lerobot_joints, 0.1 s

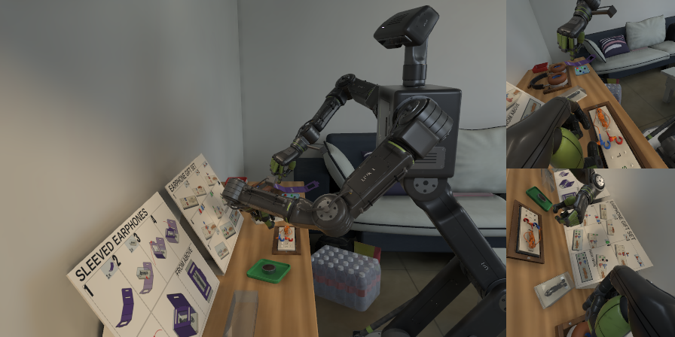R joints -59 113 26 123 13 -13 57, 443 -243 137, 34 -2 -94, 59 79 20, 0, tips 21 44 80, 17 47 124, 6 44 75, -10 41 66, -22 39 60. L joints 43 17 -39 69 88 -92 -46, 437 43 75, -46 -15 -88, -8 99 -12, 10, tips 17 -29 106, 18 -65 107, 6 -43 74, -10 -40 66, -21 -39 60. Torso joints 424. Base. Camera 310 1217 567, 15 -96 -25, -99 -15 -3
{"right_j1.pos": -58.5, "right_j2.pos": 113.3, "right_j3.pos": 26.2, "right_j4.pos": 123.0, "right_j5.pos": 13.0, "right_j6.pos": -13.2, "right_j7.pos": 56.7, "right_grip.pos": 0, "right_thumb_x.pos": 21.1, "right_thumb_y.pos": 44.0, "right_thumb_z.pos": 80.3, "right_index_x.pos": 17.3, "right_index_y.pos": 46.9, "right_index_z.pos": 124.2, "right_middle_x.pos": 6.2, "right_middle_y.pos": 43.6, "right_middle_z.pos": 74.5, "right_ring_x.pos": -10.0, "right_ring_y.pos": 40.6, "right_ring_z.pos": 65.9, "right_little_x.pos": -22.3, "right_little_y.pos": 38.7, "right_little_z.pos": 60.0, "left_j1.pos": 43.3, "left_j2.pos": 16.8, "left_j3.pos": -38.9, "left_j4.pos": 68.5, "left_j5.pos": 87.7, "left_j6.pos": -91.6, "left_j7.pos": -46.1, "left_grip.pos": 10, "left_thumb_x.pos": 17.1, "left_thumb_y.pos": -29.3, "left_thumb_z.pos": 105.9, "left_index_x.pos": 17.8, "left_index_y.pos": -64.6, "left_index_z.pos": 107.5, "left_middle_x.pos": 6.2, "left_middle_y.pos": -43.5, "left_middle_z.pos": 74.1, "left_ring_x.pos": -9.8, "left_ring_y.pos": -40.3, "left_ring_z.pos": 66.2, "left_little_x.pos": -21.4, "left_little_y.pos": -39.2, "left_little_z.pos": 59.6, "t1.pos": 423.9, "forward.pos": 0.0, "left.pos": 0.0, "turn_left.pos": 0.0}

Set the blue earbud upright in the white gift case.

{"right_j1.pos": -58.5, "right_j2.pos": 113.2, "right_j3.pos": 26.2, "right_j4.pos": 122.8, "right_j5.pos": 13.1, "right_j6.pos": -12.9, "right_j7.pos": 56.8, "right_grip.pos": 0, "right_thumb_x.pos": 21.3, "right_thumb_y.pos": 44.1, "right_thumb_z.pos": 80.4, "right_index_x.pos": 17.1, "right_index_y.pos": 49.0, "right_index_z.pos": 124.9, "right_middle_x.pos": 6.2, "right_middle_y.pos": 43.4, "right_middle_z.pos": 74.7, "right_ring_x.pos": -10.0, "right_ring_y.pos": 40.0, "right_ring_z.pos": 66.1, "right_little_x.pos": -22.1, "right_little_y.pos": 38.9, "right_little_z.pos": 59.9, "left_j1.pos": 44.3, "left_j2.pos": 13.2, "left_j3.pos": -42.8, "left_j4.pos": 64.6, "left_j5.pos": 85.0, "left_j6.pos": -92.0, "left_j7.pos": -54.1, "left_grip.pos": 10, "left_thumb_x.pos": 17.1, "left_thumb_y.pos": -29.1, "left_thumb_z.pos": 106.0, "left_index_x.pos": 17.7, "left_index_y.pos": -64.7, "left_index_z.pos": 107.5, "left_middle_x.pos": 6.2, "left_middle_y.pos": -43.5, "left_middle_z.pos": 74.6, "left_ring_x.pos": -10.3, "left_ring_y.pos": -40.3, "left_ring_z.pos": 66.3, "left_little_x.pos": -21.1, "left_little_y.pos": -39.3, "left_little_z.pos": 59.8, "t1.pos": 423.9, "forward.pos": 0.0, "left.pos": 0.0, "turn_left.pos": 0.0}
